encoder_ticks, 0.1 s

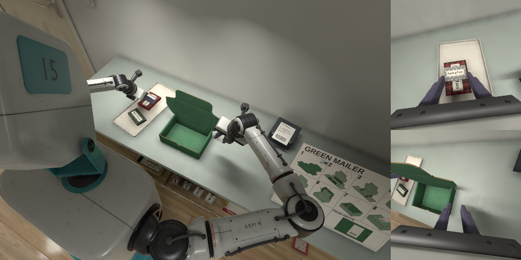R joints 92 53 -95 104 93 -62 46, 515 -166 962, 22 35 -91, 11 -94 -33, 30. L joints 67 53 -83 86 58 -52 38, 619 324 838, 50 -3 -87, -6 -100 0, 69. Torso joints 387. Base. Camera 9 -316 1776, 49 27 -83, 50 -87 2
3094,2647,967,3227,3109,1340,2574,30,2806,2650,1101,3025,2710,1455,2482,69,387,0,0,2048

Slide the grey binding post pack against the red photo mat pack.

3094,2647,967,3227,3109,1341,2574,30,2806,2650,1101,3025,2710,1455,2482,96,387,0,0,2048
